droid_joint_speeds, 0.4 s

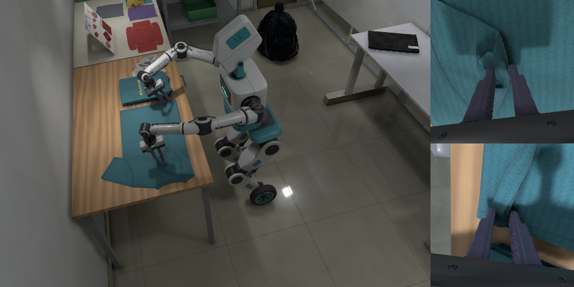R joints 105 33 -116 64 -59 103 -60, 474 -271 32, -44 1 -90, 90 -3 -44, 23. L joints 100 12 -113 35 115 -93 -72, 611 205 28, -12 0 -99, 99 -3 -12, 23. Torso joints 227. Base. Camera 582 1517 1580, -15 -64 -75, -96 28 -5

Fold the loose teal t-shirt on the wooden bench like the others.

[0.08, 0.12, 0.02, 0.23, -0.14, -0.24, 0.09, 0.77, 0.01, 0.04, 0.01, 0.09, -0.06, 0.14, 0.05, 0.77, 0.000, 0.000, 0.000, 0.000]
